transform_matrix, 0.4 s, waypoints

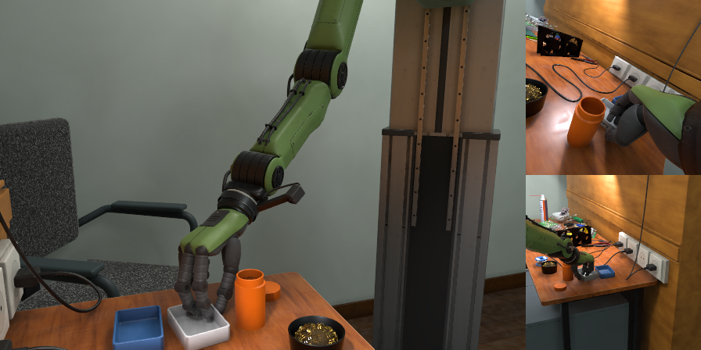R 593 -220 21, 27 11 -96, 93 -29 22, 16, tips 15 32 124, 24 62 125, 6 65 125, -10 41 62. Camera 1073 99 323, -88 -44 -20, -45 90 0
matrix: 0.253 0.930 0.266 0.593 0.950 -0.290 0.113 -0.220 0.183 0.224 -0.957 0.021; gripper: 0.016; thumb: 0.015 0.032 0.124; index: 0.024 0.062 0.125; middle: 0.006 0.065 0.125; ring: -0.010 0.041 0.062

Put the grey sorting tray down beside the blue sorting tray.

matrix: 0.223 0.906 0.359 0.598 0.955 -0.278 0.108 -0.221 0.197 0.318 -0.927 0.068; gripper: 0.014; index: 0.024 0.061 0.125; middle: 0.006 0.062 0.125; ring: -0.010 0.040 0.066
